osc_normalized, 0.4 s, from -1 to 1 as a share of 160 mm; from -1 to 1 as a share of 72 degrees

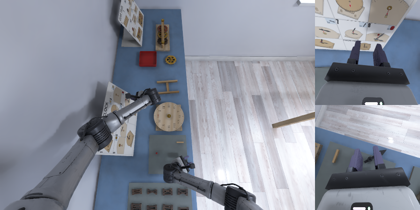R 196 -189 59, 35 -71 -62, -90 -44 0, 30. L 530 149 212, 9 71 -69, 99 -12 0, 36. Base. Head 0 69. Camera 216 0 984, 36 0 -93, 0 -100 0

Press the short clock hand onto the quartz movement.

[-0.004, -0.004, -0.120, 0.000, 0.000, 0.000, 0.36, 0.000, 0.000, 0.000, 0.000, 0.000, 0.000, 0.24, 0.000, 0.000, 0.000, 0.000, 0.000]
